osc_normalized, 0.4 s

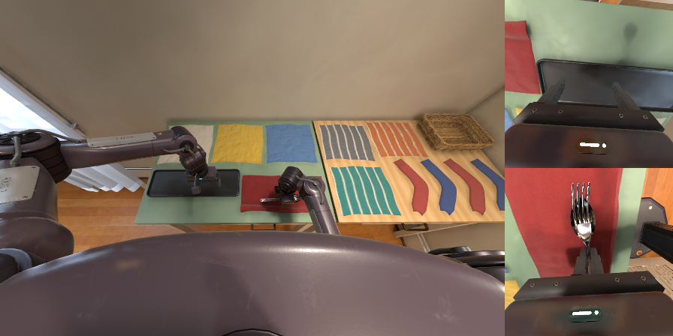R 376 -133 819, 0 0 -100, -100 -3 0, 7. L 423 197 873, 0 0 -100, 0 100 0, 91. Base. Head 0 60. Camera 121 1 1548, 49 0 -87, 0 -100 0

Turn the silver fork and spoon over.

[0.020, 0.017, -0.003, 0.000, 0.002, 0.212, 0.92, 0.000, 0.000, 0.000, 0.000, 0.000, 0.000, -0.65, 0.000, 0.000, 0.000, 0.000, 0.000]
